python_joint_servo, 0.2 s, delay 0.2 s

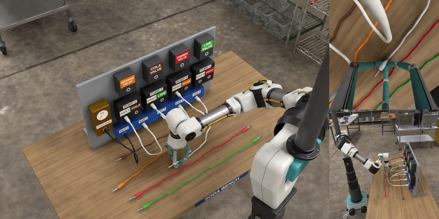R joints 49 31 -82 104 53 -85 -106, 482 -68 12, 0 0 -100, -100 2 0, 9, tips 0 -12 199, 6 9 195, -3 9 197. Torso joints 469. Base. Camera -214 737 1492, 47 -50 -73, -73 -68 -1
arm.servo_j([0.861, 0.541, -1.437, 1.817, 0.921, -1.486, -1.855])
arm.gripper.move(0.009)
arm.move_thumb(0.000, -0.012, 0.199)
arm.move_index(0.006, 0.009, 0.195)
arm.move_middle(-0.003, 0.009, 0.197)
torso.move(0.469)
base.move(0.000, 0.000, 0.000)

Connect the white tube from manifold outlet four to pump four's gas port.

arm.servo_j([0.885, 0.557, -1.417, 1.870, 0.950, -1.528, -1.838])
arm.gripper.move(0.021)
arm.move_thumb(0.000, 0.013, 0.188)
arm.move_index(-0.014, -0.008, 0.185)
arm.move_middle(0.020, -0.011, 0.184)
